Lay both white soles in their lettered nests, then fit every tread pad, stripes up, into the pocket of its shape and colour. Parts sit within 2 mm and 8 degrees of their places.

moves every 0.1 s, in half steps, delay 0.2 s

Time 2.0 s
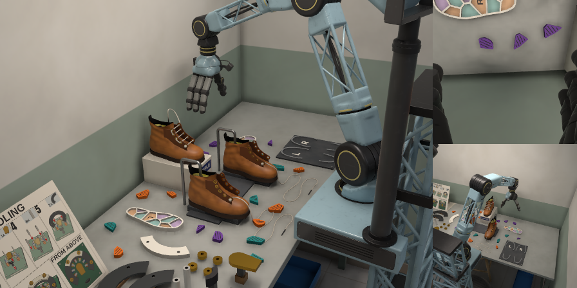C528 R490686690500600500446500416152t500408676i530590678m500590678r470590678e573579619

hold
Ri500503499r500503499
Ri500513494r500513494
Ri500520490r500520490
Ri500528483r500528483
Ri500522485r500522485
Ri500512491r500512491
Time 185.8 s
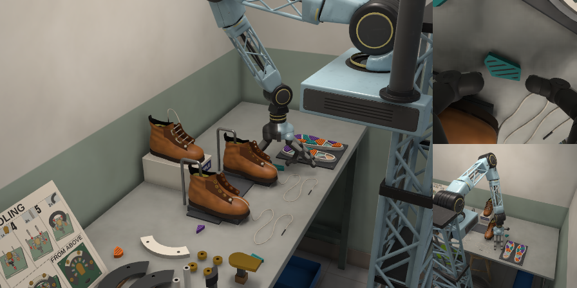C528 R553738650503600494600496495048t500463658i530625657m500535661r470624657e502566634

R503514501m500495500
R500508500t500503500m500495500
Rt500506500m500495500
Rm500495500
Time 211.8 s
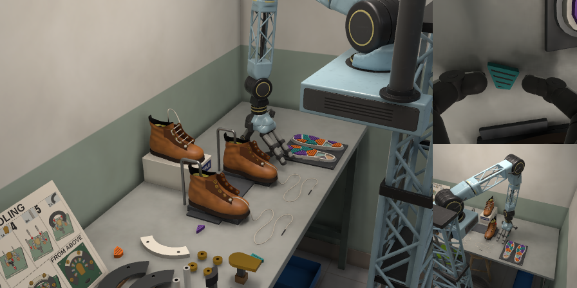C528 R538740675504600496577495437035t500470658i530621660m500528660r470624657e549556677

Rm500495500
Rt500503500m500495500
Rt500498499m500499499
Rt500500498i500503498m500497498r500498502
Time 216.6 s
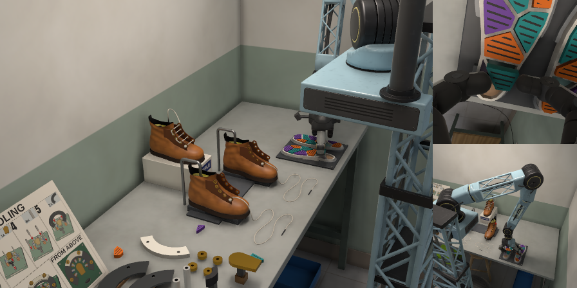C528 R595733670504600504521495598028t500472658i530618663m500523660r470612666e606551691

hold
hold
R499502498
hold
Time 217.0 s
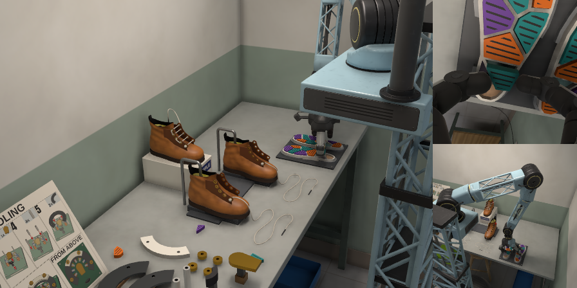C528 R595733670504600504521495598028t500472658i530618663m500523660r470612666e605551691

R499504498
R500506500
R500506500
R500506500
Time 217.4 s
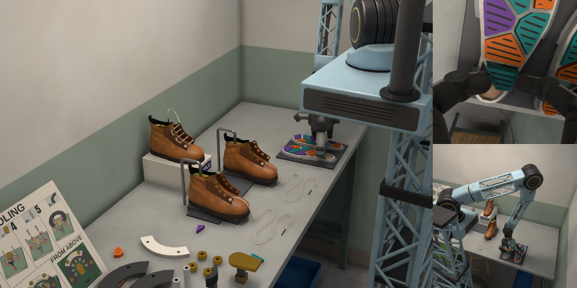C528 R595734669504600504521495598028t500472658i530618663m500523660r470612666e605553691

hold
hold
hold
hold
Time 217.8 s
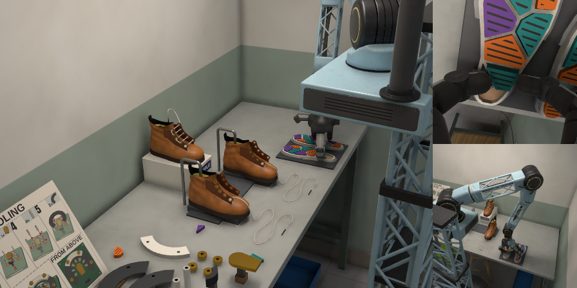C528 R595735669504600504521495598028t500472658i530618663m500523660r470612666e605553692

R500502500t500501500m500498500
Rt500501500m500499500
Rt500499500m500501500
hold
Rt500498500m500502500
R500496500t500497500i500502498m500504500r500504498
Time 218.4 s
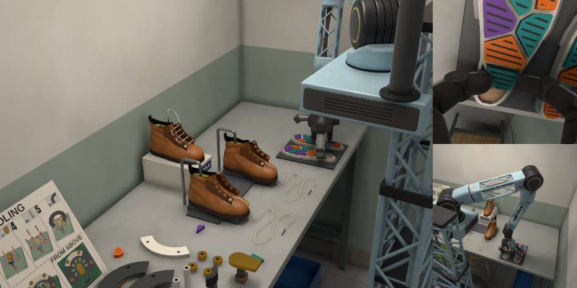C528 R595735670504600504521495598028t500472658i530618663m500523660r470612666e605554692

R500488500i500504496m500505500r500508494
R499476498i500506495r500509493
R492458498i500508493r500507494
R480442493500498500500i500508493r500505496
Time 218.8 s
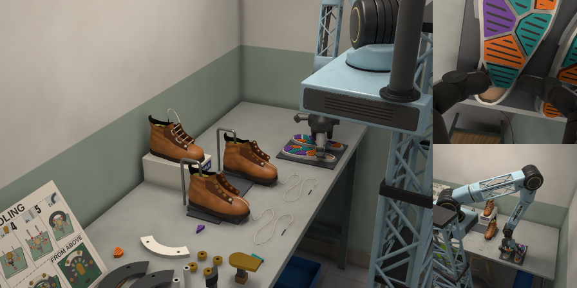C528 R595734670504600504521495598035t500469658i530617664m500527660r470617663e605551691

R452426483500496500500i500504496r500503497
R424416471500492500500i500503497r500502498
R408414462499488498500t500501500
R403416457499486498500i500504496e394410428
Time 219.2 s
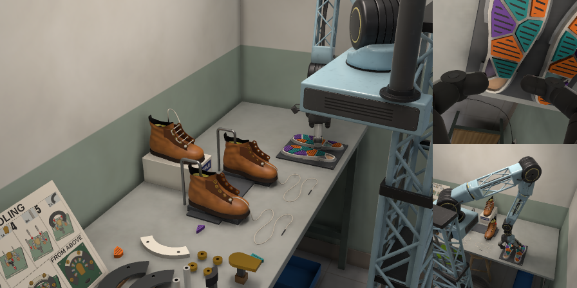C528 R588720667503600504519495598037t500469658i530622659m500529660r470623658e594535684

R403418453498482501500e407414423
R407422451498478501500e425418423
R405424448498476501500i500503497e439424422
R402428442500472500500e447432420
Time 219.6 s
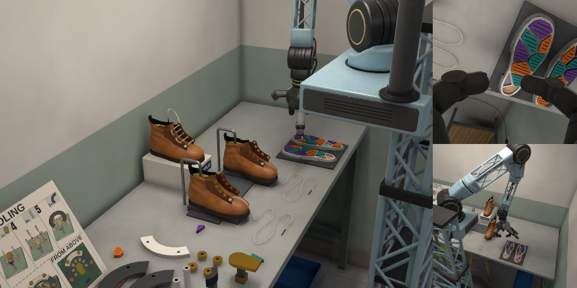C528 R568703658503600505508495600036t500469658i530622660m500529660r470624657e575517668

R402434435500468500500e452440421
R408450432498468501500e458458436
R414466436498468501500i500503497e448470439
R415480433498464501500e433482441
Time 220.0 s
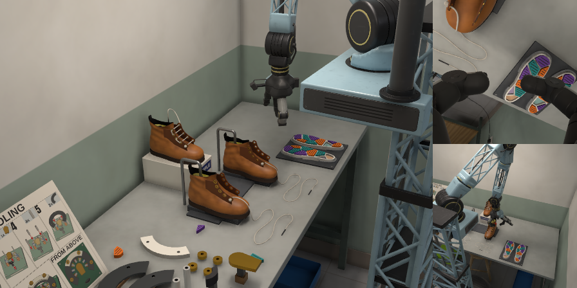C528 R548688646502600506487495599036t500469658i530621660m500529660r470624657e565505653

R410492424498460501500e424494441
R410498415498458501500i500503497e425502443
R413500413498456501500e430506443
R418498413499458503500i500503497
